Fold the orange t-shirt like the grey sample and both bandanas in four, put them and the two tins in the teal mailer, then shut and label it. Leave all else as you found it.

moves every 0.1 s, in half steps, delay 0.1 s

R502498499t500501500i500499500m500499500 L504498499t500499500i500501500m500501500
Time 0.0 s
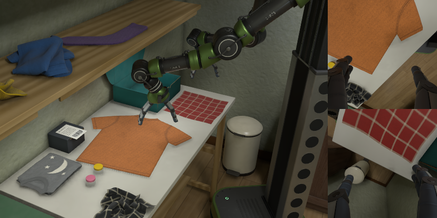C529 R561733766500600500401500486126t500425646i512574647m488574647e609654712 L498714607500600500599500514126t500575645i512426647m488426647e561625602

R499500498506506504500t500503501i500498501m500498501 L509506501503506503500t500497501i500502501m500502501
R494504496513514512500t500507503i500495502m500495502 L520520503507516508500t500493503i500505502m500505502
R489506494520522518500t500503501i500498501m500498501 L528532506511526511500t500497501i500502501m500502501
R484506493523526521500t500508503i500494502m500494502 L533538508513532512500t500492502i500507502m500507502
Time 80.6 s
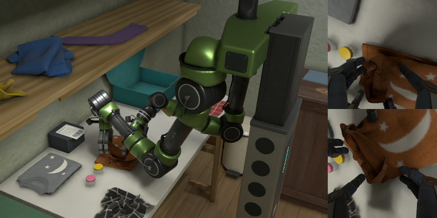C529 R472745594476596484562528573076t500453646i512546647m488546647e577727618 L444746601503598479514520597075t500547646i512454647m488454646e502719544

R488498464 L492498462
R490498463 L492498464
R490498463 L490498465
R490498463 L490498465
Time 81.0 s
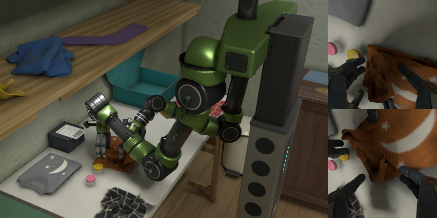C529 R469745589476596485563528573076t500453646i512546647m488546647e574727617 L443746595503598479514520597075t500547646i512454647m488454646e503720541

R490498463 L490498465
R490498463 L490498465
R490500465 L491500467
R489500468 L491500467
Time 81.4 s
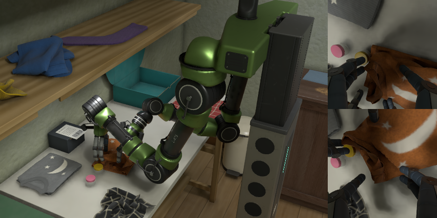C529 R468745582476596484563528573076t500453646i512546647m488546647e572727616 L441746589503598479514520597076t500547646i512454647m488454646e503721539

R490502470 L492500469
R490502470 L491500467
R490502470 L492502469
R492502469 L494502468
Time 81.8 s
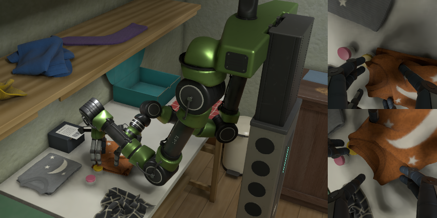C529 R466745577476596484563528573076t500453646i512546647m488546647e569727615 L439746584503598479514520597076t500547646i512454647m488454646e503721537

R492502469 L492502469
R493498471 L492498469502500499500
R500484472513500495500 L488486475514502497500
R509470475526498490500 L486472480528502493500
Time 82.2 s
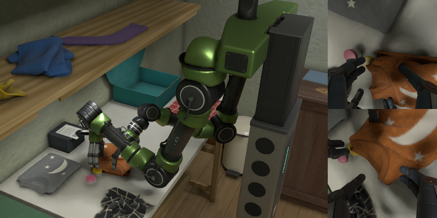C529 R464746572476596485563528573076t500453646i512546647m488546647e567726614 L438746579503598480514520597076t500547646i512454647m488454646e504722535

R515460479539498485500 L483462485538504492500
R519456482541500484500 L482458488539504491500
R515466488530500488500 L486470493528504493500
L494482496516502496500
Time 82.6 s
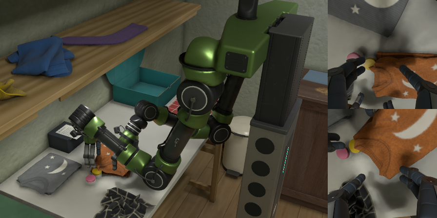C529 R466741569483598502563510577076t500453646i512546647m488546647e560724609 L435741576507600497516502599076t500547646i512454647m488454646e501722531

hold
hold
hold
hold
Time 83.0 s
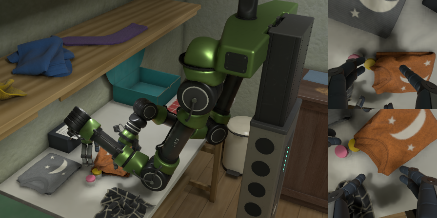C529 R467738568485599509563503577076t500453646i512546647m488546647e557724607 L434739576508600504517495598076t500547646i512454647m488454646e500722530

R514492525499506498500t500502500i500499500m500499500 L515492505498494501500t500498500i500501500m500502500
R524486551497510497500t500507500i500494500m500495500 L528484510499490503500t500493500i500505500m500506500
R532480571497514497500t500501500i500499500m500499500 L538478515499488503500t500499500i500501500m500502500
R535478578496516495500t500508499i500493499m500493499 L542476518499486503500t500491499i500507499m500507500
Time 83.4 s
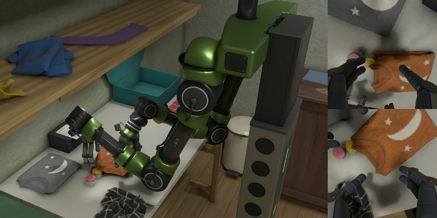C529 R468738570486599509564503576075t500454646i512546647m488546647e558724608 L435739576508600504515495599074t500546646i512455647m488455646e502722530

R536478580496516495500t500502500i500497500m500497500 L543476517499486503500t500498500i500503500m500503500
R536478580496516495500t500505500i500496500m500497500 L543478515497486503500t500495500i500504500m500505500
R535478578496516495500t500512498i500490499m500491499 L543478515497486503500t500488498i500510499m500510499
R535478578497516497500t500501500i500499500m500499500 L543478515497486503500t500497500i500502500m500502500
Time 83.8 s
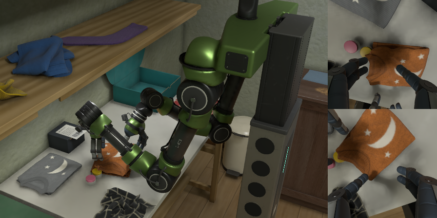C529 R473735583489599507571503570063t500460645i512540646m488540647e562725613 L441735579506600504507496600062t500540645i512460646m488461646e506723530

R535482578496516495500t500506500i500495500m500494500 L545480516499486503500t500491499i500508500m500507500
R535484577496516495500t500500501 L547482516499486503500t500501501i500502501m500501501
R533488573498518494500t500504500 L551486514499484503500t500497500i500502500m500502500
R532492569498518494500i500497500m500497500 L555490513499484503500t500500501i500503500m500502500
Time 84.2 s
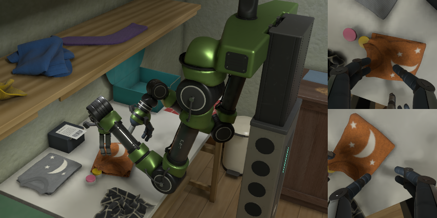C529 R479731597492600505578503563050t500467645i512534646m488534647e566726616 L449732582504600503499497600046t500531645i512468646m488468646e511725530

R529496568496520495500t500504500i500497500m500497500 L559494513499482503500t500497500m500503500
R529500568496520495500t500510498i500492499m500492499 L562498514497482503500i500503500m500503500
R528502566496520495500t500503500i500495500m500495500 L563500514497482503500t500496500i500503500m500503500
R528502566496520495500t500503500m500497500 L563500514497482503500t500489497i500508498m500508498
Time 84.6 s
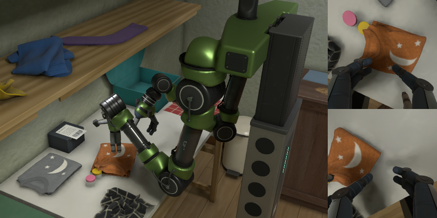C529 R483730608495600503584502555044t500470645i512531646m488531647e570727618 L457731584502600502490498599043t500530645i512470647m488470646e518726528

R526502565495520493500t500509498i500493499m500492499 L565502511499482503500t500496500i500505500m500505500
R524504561495520493500t500500501i500499500m500499500 L560502511499484503500i500501500m500501500
R520502544t500508498i500493498m500493498 L544500508498488501500t500494499i500505499m500505499
Rt500496502i500500501m500500501 Lt500501501i500501501m500501501
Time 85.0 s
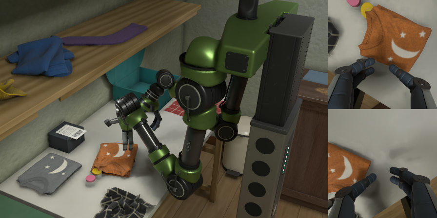C529 R488731620499600500590501544028t500479644i512524646m488524646e572727619 L468731586500600500479500598032t500524645i512475646m488475646e525727525

Rt500497501 Lt500496499i500504500m500503500
Rm500502501 L504500499t500504501i500499501m500499501
hold
hold
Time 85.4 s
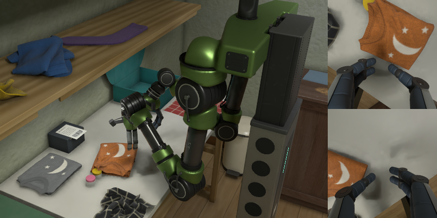C529 R489731623500600500591500541030t500476645i512524646m488523647e573727619 L471731587500600500476500597027t500521644i512478646m488477646e526727524

hold
hold
B497505500
B493513500
B488522500
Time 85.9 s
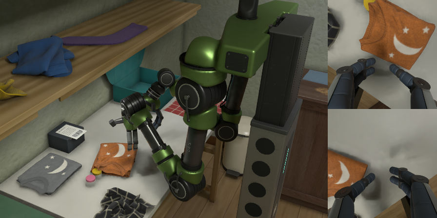C529 R489731622500600499591500541032t500475645i512524647m488524647e573727618 L471731586500600499476501597031t500525645i512477647m488477646e526727523

B483531499
B479539499
R500498496 B475546499
B472551500
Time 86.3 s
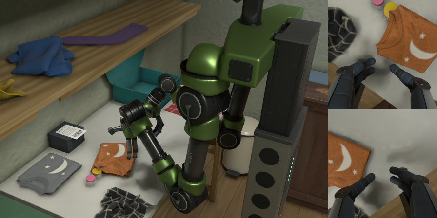C529 R490731605500600500591500541032t500475645i512524647m488524647e574727604 L472731570500600500476500597031t500525645i512477647m488477646e527727509

B470555499
B469557499
B468559499
B468559499
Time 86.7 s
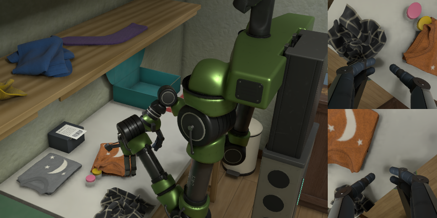C529 R490731578500600500591500541032t500475645i512524647m488524647e574727577 L473731542500600500476500597031t500525645i512477647m488477646e527727482

B469557499
B471554499
B473550500
B476544500
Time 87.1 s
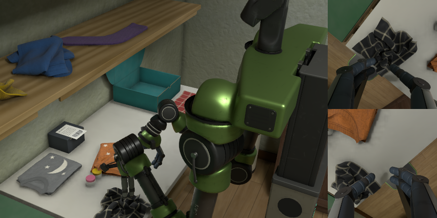C529 R491731550500600500592500540032t500475645i512524647m488524647e575727549 L473731514500600500477500597031t500525645i512477647m488477646e528727454

B480536499
B484528499
B489520500
B494512500
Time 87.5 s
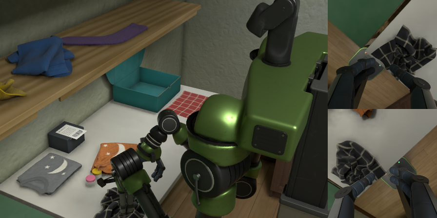C529 R492731533500600500592500540032t500475645i512524647m488524647e576727530 L474731497500600500477500597031t500525645i512477647m488477646e528727435

hold
hold
hold
hold
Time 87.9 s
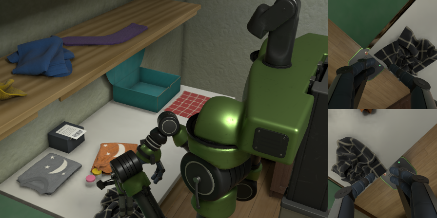C529 R491731532500600500592500540032t500475645i512524647m488524647e576727527 L474731496500600500477500597031t500525645i512477647m488477646e528727432

hold
hold
hold
hold
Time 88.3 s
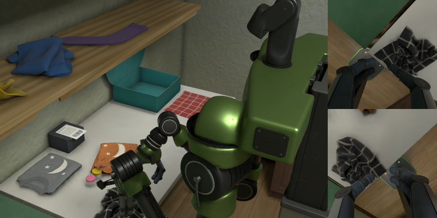C529 R492731531500600500592500540032t500475645i512524647m488524647e576727527 L474731495500600500477500597031t500525645i512477647m488477646e528727432

hold
R498518490500504500500i500499500 L503518501500496500500
R496538480500508500500 L504538500500492500500i500501500
R493554472500510500500t500504499i500497499m500497499 L507554502500488500500t500497499i500503499m500503499
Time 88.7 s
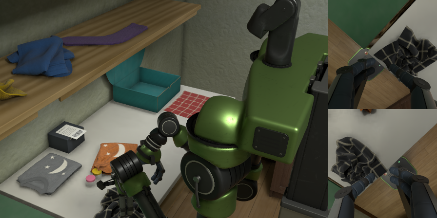C529 R491733531500600500592500539032t500475645i512524647m488524647e576727527 L474732496500600500476500597031t500525645i512477647m488477646e529727432

R493558471501512502500t500501500i500499500m500499500 L506560504501488502500t500498500i500501500m500501500
R490562470501512502500t500504499i500497499m500497499 L506560504501488502500t500497499i500503499m500503499
R491560471501512502500t500499500i500501500m500501500 L505560502501488502500t500493498i500506499m500506499
R494550479t500503500i500498500m500498500 L504550500t500499500i500501500m500501500
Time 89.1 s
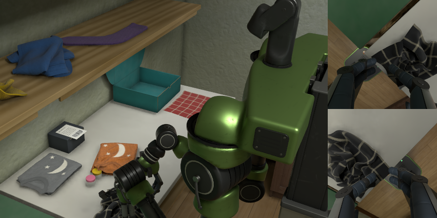C529 R490742526500600500594500533027t500478645i512521646m488522646e581727526 L475742496500600500469500595026t500522644i512479646m488479646e533727427

R497538488t500499501i500501501m500500501 L503538501t500502502i500498501m500498501
R500530496 L503528501t500504502
R502526499 L502526499
R502524499 L502526499
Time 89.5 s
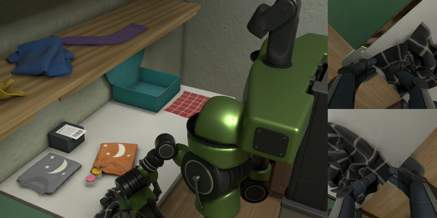C529 R489749524500600500595500530027t500478646i512522647m488522647e585727525 L475749497500600500466500594026t500522646i512479647m488479646e536727424

R502522499 L502524499
R502520499 L502520499
R502516499 L502514499
R502510499 L502510499
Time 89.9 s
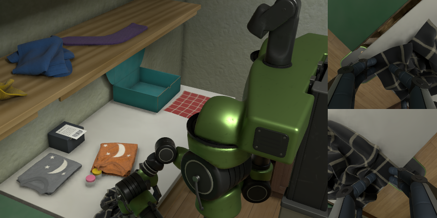C529 R489753524500600500595500531028t500477646i512522647m488522647e587727525 L475753497500600500466500594027t500523646i512479647m488478647e538727423

R502508499 L500508500
hold
hold
hold
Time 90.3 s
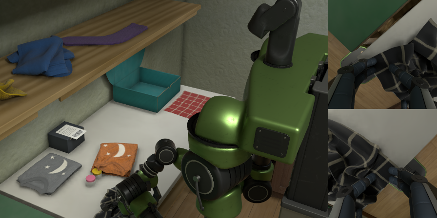C529 R489754524500600500595500531027t500477646i512522647m488522647e587727525 L475754497500600500466500594027t500523646i512479646m488478646e538727422

R499504498t500503499i500498499m500498499 L501504502t500497499i500502500m500502500
R497504497t500509497i500493498m500494498 L500504504t500491497i500507498m500507498
R495504498t500516494i500488496m500488496 L498504507t500483494i500513496m500513496
R493502498t500521491i500484495m500484495 L498502507t500479491i500517494m500517494
R493500498t500517492i500486495m500486495 L498500507t500483492i500514495m500514495
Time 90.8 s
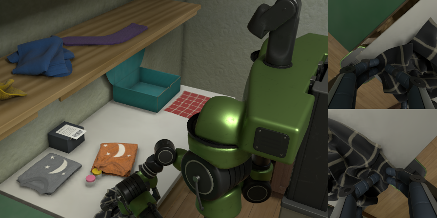C529 R489754524500600500595500531007t500489642i512514644m488513644e587727525 L475754497500600500466500594006t500511641i512487644m488487644e538727423

R494498496t500511496i500490497m500490497 L498498505t500489496i500510497m500510497
R494498496i500491497m500490497 L500498504i500507498
R494498496t500510496i500490497 L500498506t500494498i500507498m500507498
R492498497t500511495m500488496 L499500509t500493497i500508498m500508498
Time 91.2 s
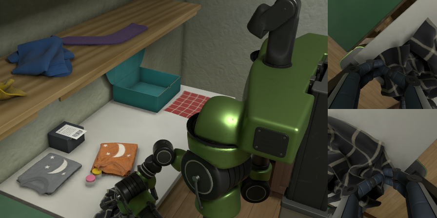C529 R487754523500600500595500531000t500494640i512509643m488510644e586727525 L474754498500600500466500594000t500501638i512495642m488494642e537727423

R492498497i500489496 L497500510
Rt500512494i500489496 Lt500492497i500508497m500508497
Rt500513494m500488495 Lt500491496i500509496m500509496
Ri500489496
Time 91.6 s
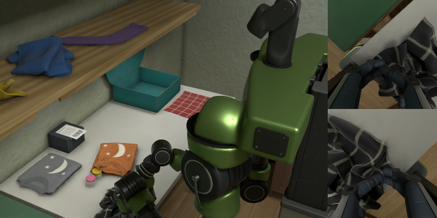C529 R486754523500600500595500531000t500493641i512509644m488509644e584727525 L474754500500600500466500594000t500501639i512496643m488496643e536727424

Lt500491495
Ri500488495m500487495 Li500510496m500509496
R500500500t500514493
hold
Ri500488495 Lt500490495m500510496
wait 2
Li500510495
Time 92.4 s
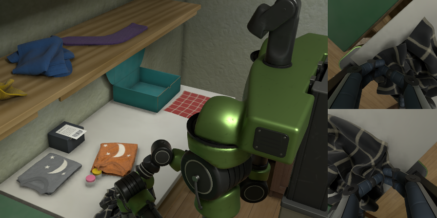C529 R486754523500600500595500531000t500493642i512509644m488509645e584727525 L474754500500600500466500594000t500500640i512496643m488496643e536727424

hold
R502492499 L502490499t500489495m500510495
R503480501 L501478497
R503468503 L499466496i500511495
R503460503i500487495 L498460494t500489494m500511495
R503458503 L498460494
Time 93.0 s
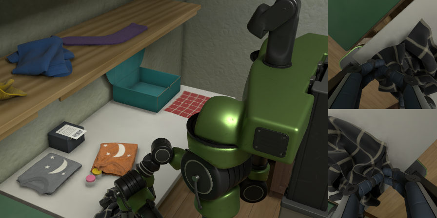C529 R486752523500600500595500531000t500493642i512509644m488509645e583727525 L474752500500600500466500594000t500500640i512496644m488496643e535727425

R504458505m500486494 L500460494
R506456509 L497458493t500506505i500499503m500498503
R505454513 L495454487t500505505i500500503m500499503
R507450519t500515492 L492450484t500505504i500498502m500499502
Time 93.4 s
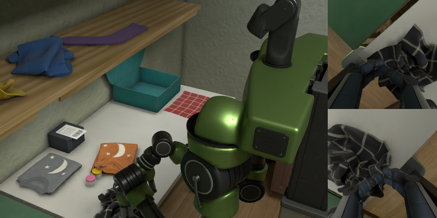C529 R486745524500600500595500531000t500493642i512508645m488509645e581727525 L473745499500600500466500594000t500501641i512496645m488495645e534727427

R506448521 L489448483t500495498i500507497m500507497
R507448523 L489448483t500492496i500508496m500508496
R506464515 L492462486t500498500i500503499m500503499
Lt500500501m500501500
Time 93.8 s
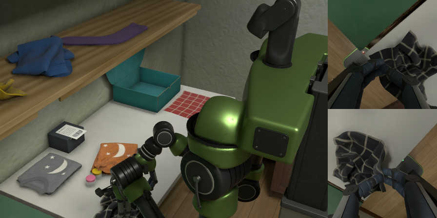C529 R487738527499600500595500531000t500493642i512508645m488509645e577727526 L471738496500600500466500594000t500503644i512496646m488496646e531727430

hold
Li500502499
hold
hold
